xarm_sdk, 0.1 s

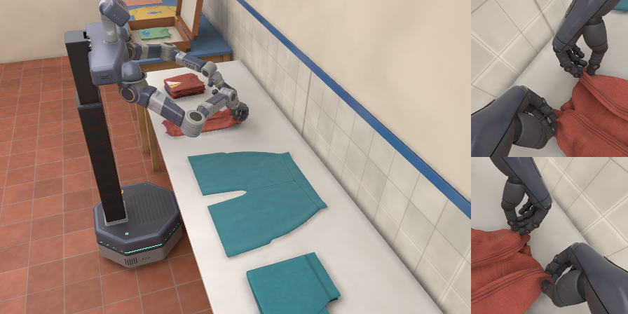R 599 -104 44, -2 7 -100, 84 55 2, 0, tips 16 43 122, 20 58 125, 4 57 124, -13 53 122, -28 55 110. L 600 22 43, -2 -7 -100, -89 46 -2, 0, tips 16 -44 122, 22 -57 125, 4 -51 124, -13 -50 122, -27 -52 109. Base. Camera -24 -1840 1226, 26 74 -62, 95 -33 1
right.set_servo_cartesian([599.1, -103.7, 43.7, 178.8, -4.0, 123.2])
right.set_gripper_position(2)
right.move_thumb(16.1, 42.5, 122.2)
right.move_index(20.5, 58.2, 125.2)
right.move_middle(4.4, 57.4, 124.4)
right.move_ring(-12.7, 52.9, 121.9)
right.move_little(-27.5, 54.7, 109.6)
left.set_servo_cartesian([599.7, 21.6, 43.5, -179.1, -3.9, -117.3])
left.set_gripper_position(0)
left.move_thumb(16.1, -44.0, 122.1)
left.move_index(21.7, -57.5, 125.5)
left.move_middle(3.9, -51.0, 123.8)
left.move_ring(-12.8, -50.1, 121.6)
left.move_little(-27.5, -52.1, 109.1)
base.move(0.0, 0.0, 0.0)

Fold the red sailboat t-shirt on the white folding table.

right.set_servo_cartesian([597.4, -104.1, 52.2, 178.8, -4.0, 123.3])
right.set_gripper_position(0)
right.move_thumb(16.3, 52.6, 118.2)
right.move_index(20.3, 49.5, 122.3)
right.move_middle(4.6, 54.1, 123.0)
right.move_ring(-12.7, 52.8, 121.9)
right.move_little(-27.4, 55.0, 109.6)
left.set_servo_cartesian([598.9, 21.5, 51.5, -179.1, -3.9, -117.3])
left.set_gripper_position(1)
left.move_thumb(17.2, -53.8, 118.1)
left.move_index(20.3, -47.4, 121.8)
left.move_middle(4.0, -51.6, 123.1)
left.move_ring(-12.8, -50.4, 121.6)
left.move_little(-27.4, -52.0, 109.1)
base.move(0.2, -0.2, 0.0)
